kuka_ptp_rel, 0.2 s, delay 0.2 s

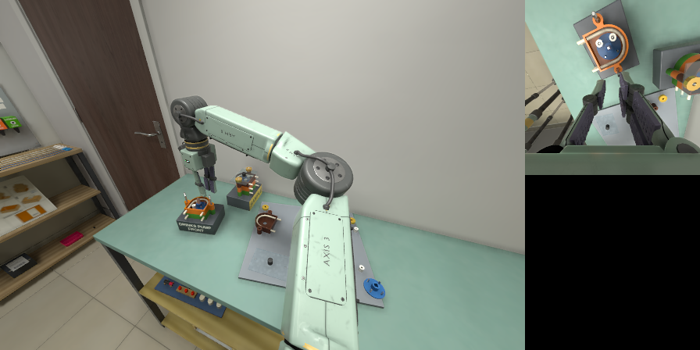R joints 0 111 -77 83 -70 104 9, 606 380 977, 1 1 -100, 98 -19 1, 21. Torso joints 561. Base. Camera 239 33 1314, 79 32 -52, 37 -93 0

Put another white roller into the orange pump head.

PTP_REL {A1 7.59, A2 -1.56, A3 2.64, A4 8.16, A5 0.83, A6 -0.01, A7 -2.24}
